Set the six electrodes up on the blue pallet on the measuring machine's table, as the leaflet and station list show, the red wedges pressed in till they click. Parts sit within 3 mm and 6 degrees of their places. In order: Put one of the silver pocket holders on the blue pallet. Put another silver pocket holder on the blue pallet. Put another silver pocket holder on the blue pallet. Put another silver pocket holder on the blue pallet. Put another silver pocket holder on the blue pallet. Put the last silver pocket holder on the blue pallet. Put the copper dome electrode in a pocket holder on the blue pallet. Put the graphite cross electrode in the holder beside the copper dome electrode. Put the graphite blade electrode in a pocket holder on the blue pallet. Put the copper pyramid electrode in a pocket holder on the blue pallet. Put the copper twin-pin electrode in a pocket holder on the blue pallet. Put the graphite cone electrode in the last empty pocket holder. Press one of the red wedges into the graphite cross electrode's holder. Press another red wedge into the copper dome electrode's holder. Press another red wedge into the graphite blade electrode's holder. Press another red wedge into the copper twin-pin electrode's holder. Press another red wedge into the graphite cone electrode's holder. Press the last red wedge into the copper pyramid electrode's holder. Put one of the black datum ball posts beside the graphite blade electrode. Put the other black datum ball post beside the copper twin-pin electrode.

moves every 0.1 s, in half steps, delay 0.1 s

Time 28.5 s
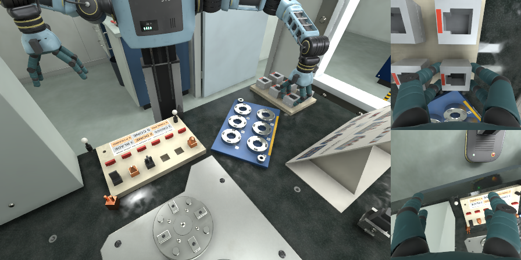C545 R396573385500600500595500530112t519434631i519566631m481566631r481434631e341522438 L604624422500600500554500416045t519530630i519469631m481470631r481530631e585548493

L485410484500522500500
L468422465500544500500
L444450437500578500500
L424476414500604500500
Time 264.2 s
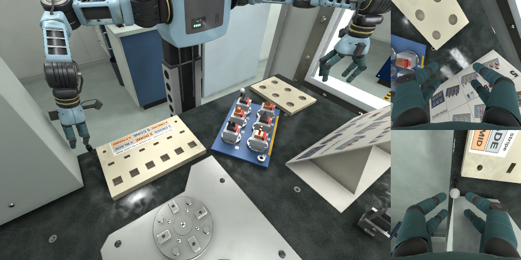C545 R401616356481597483565500424032t518476631i519524631m481523631r481476631e388542436 L621586402500600500599500490060t519538631i519462631m481462631r481538631e609540477

R499508504
hold
Rt500506500i500495500m500494500r500505500
R500498502t500512500i500489500m500488500r500511500
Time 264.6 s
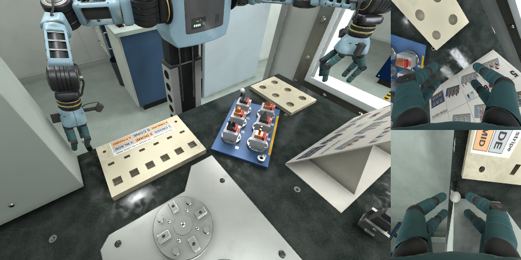C545 R401618357481597483565499424032t518476631i519524631m481523631r481476631e388542435 L621586402500600500599500490060t519538631i519462631m481462631r481538631e609540477

Rt500512500i500489500m500488500r500511500
Rt500503500i500494500m500498500r500505500
Rt500505498i500491497m500493497r500507497
Rt500512494i500479490m500483491r500517491
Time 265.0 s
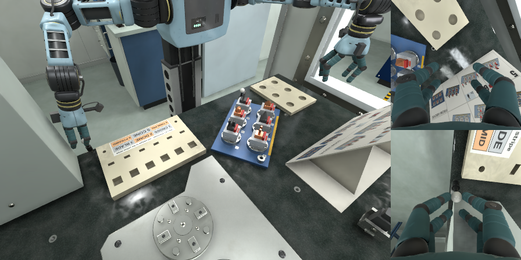C545 R401618356481597483565499424017t518484632i519517632m481514631r481486631e388542435 L621586402500600500599500490060t519538631i519462631m481462631r481538631e609540477

Rt500520489i500470483m500472484r500526484
Rt500519490m500478487r500521488
Rt500521490i500469483m500480488r500519489
Rt500520491
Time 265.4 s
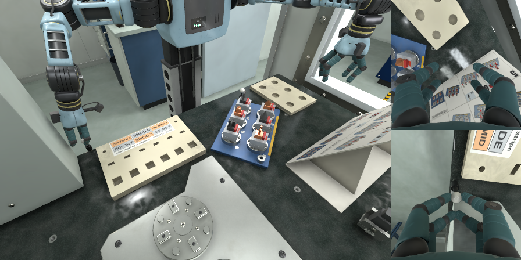C545 R401618356481597483565499424013t518486630i519516631m481505627r481494626e388542435 L621586402500600500599500490060t519538631i519462631m481462631r481538631e609540477

Rr500519489
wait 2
R500462502
R507430503500498500500
R529422501500494500500
